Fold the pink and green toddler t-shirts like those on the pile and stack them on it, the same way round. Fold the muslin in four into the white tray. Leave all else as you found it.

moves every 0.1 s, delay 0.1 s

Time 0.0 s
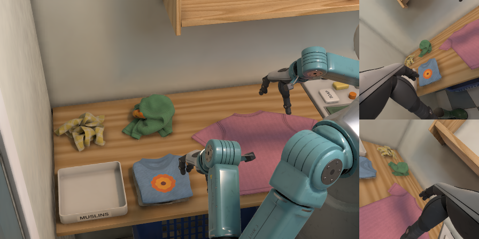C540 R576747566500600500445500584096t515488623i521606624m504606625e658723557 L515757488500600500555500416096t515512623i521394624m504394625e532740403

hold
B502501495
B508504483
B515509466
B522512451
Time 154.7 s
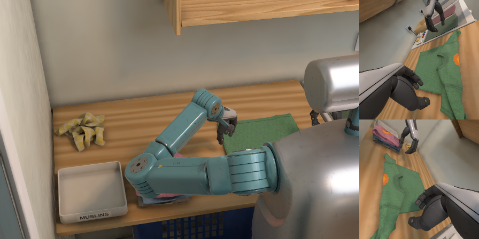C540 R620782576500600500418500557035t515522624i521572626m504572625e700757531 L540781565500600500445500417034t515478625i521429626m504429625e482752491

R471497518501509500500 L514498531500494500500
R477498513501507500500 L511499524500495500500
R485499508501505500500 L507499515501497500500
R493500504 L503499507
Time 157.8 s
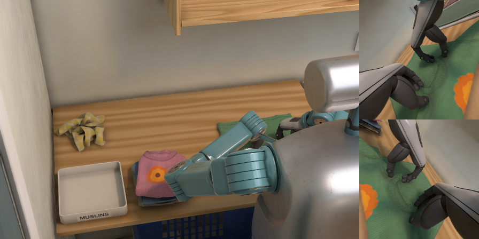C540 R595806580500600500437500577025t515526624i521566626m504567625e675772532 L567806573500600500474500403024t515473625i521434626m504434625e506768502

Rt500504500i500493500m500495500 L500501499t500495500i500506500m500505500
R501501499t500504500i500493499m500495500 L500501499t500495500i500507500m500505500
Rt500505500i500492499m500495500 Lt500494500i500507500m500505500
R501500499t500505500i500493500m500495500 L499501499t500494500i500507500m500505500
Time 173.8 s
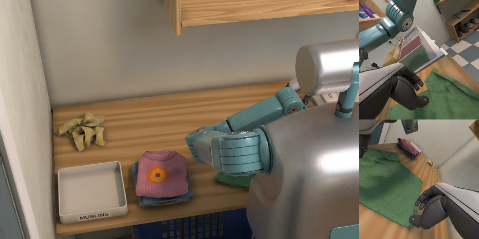C540 R605788613499600499400499497027t515526625i521568625m504568625e675750563 L609788562500600500411500454027t515474624i521432625m504432626e520761532

R493518511501493500500 L527514500501492500500
R494519510500494499500 L526516500501492500500
R496521508500495499500 L525518499500492500500
R496522507501496500500 L524520498500493500500e520504498
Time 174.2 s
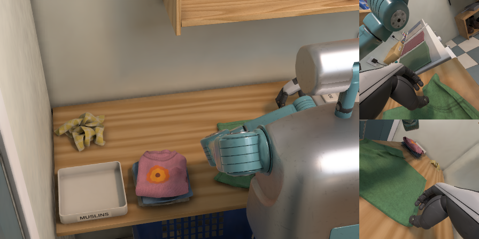C540 R602796617500600499401500487027t515526625i521568625m504568625e666750566 L621795562499600500417499444027t515474624i521432625m504432626e532765531

R498523505501497500500 L519523498501494499500e512499501
R499522502500498500500 L512524499501495499500e506498502
R499518501500499500500 L506521500e502498502
R499513500 L502516500e500499501
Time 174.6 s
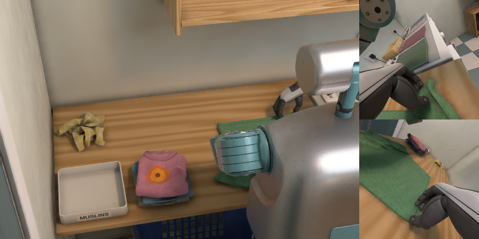C540 R601805619500600499401500483027t515526625i521568625m504568625e660750566 L628805562500600500422500437027t515474624i521432625m504432626e538765531

L500508500500500500500e499499500
hold
R501503500
hold
Rt500503500i500497500m500498500 Lt500498500i500502500m501503499
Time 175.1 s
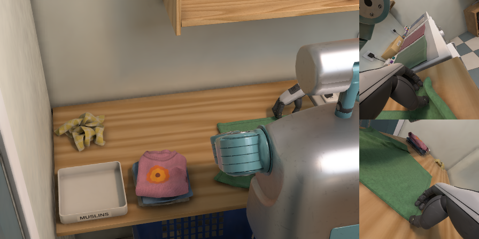C540 R601807619499600500401499483027t515526625i521567625m504568625e658751566 L628807562500600500422500437027t515474624i521432625m504432626e538764532

R500503500t500506500i500495500m500495500 L499503499t500496500i500504500m500506499
R499504500 L498503499i500504500m500505500e497496504
R498504500t500505500i500495500m500495500 L498503499t501496500i500504500m500504500e495493506
R499504500t500505500i500495500m500495500 L497503500t501496500i500504500m500504500e496494505
R499504500t500505500i500495500m500495500 L497503499i500504500m500505500
